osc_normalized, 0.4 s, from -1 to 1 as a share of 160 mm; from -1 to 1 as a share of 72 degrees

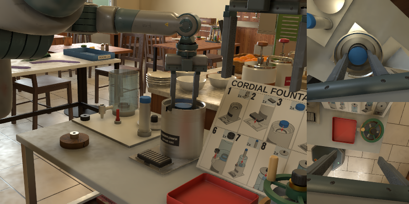R 432 -482 1157, 0 0 -100, 0 -100 0, 128. L 683 -107 964, 0 0 -100, 70 -71 0, 56. Base. Camera -161 -775 1290, 69 66 -28, 70 -72 3

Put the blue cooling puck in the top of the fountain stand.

[0.000, 0.000, 0.000, 0.000, 0.000, 0.000, -1.00, -0.001, 0.002, -0.045, 0.000, 0.000, 0.000, 0.21, 0.000, 0.000, 0.000]
